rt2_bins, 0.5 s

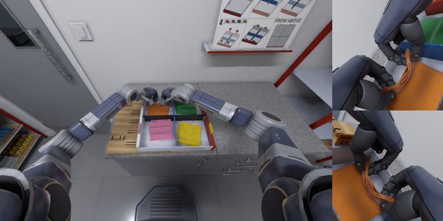R 613 -2 76, 13 8 -99, 84 52 15, 1, tips 16 40 123, 23 57 125, 6 56 124, -10 43 56, -22 42 51. L 613 78 79, 13 -9 -99, -84 53 -16, 2, tips 16 -38 124, 24 -55 125, 7 -55 125, -11 -43 56, -22 -42 51. Base. Head 0 52. Camera 110 0 641, 61 0 -79, 0 -100 0

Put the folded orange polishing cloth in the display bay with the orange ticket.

0 142 127 113 124 135 128 255 128 128 128 128 128 128 128 128 128 128 128 128 128 128 128 143 127 113 133 134 128 255 128 128 128 128 128 128 128 128 128 128 128 128 128 128 128 128 128 128 128 128
